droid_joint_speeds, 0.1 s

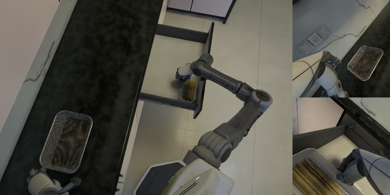R joints -29 66 19 107 86 -59 -37, 361 -622 688, -8 -5 -100, 86 51 -9, 0, tips 17 43 134, 25 58 135, 7 57 134, -11 54 131. L joints 90 74 -42 118 -93 101 -116, 482 197 1139, 0 0 -100, -100 0 0, 104, tips 9 10 133, 25 -112 135, 6 -113 135, -11 -113 131. Torso joints 602. Base. Camera 206 29 2004, 20 -30 -93, -83 -56 0

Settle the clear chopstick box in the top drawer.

[0.38, 0.33, -0.58, -0.01, -0.36, -0.32, 0.60, 1.00, 0.000, 0.000, 0.000, 0.000, 0.000, 0.000, 0.000, 0.000, 0.000, 0.000, 0.000, 0.000, 0.00, 0.00, 0.00, 0.00, 0.00, 0.00, 0.00, 0.00, 0.000, 0.000, 0.000, 0.000, 0.000, 0.000, 0.000, 0.000, 0.000, 0.000, 0.000, 0.000, 0.000, 0.000, 0.000, 0.00]
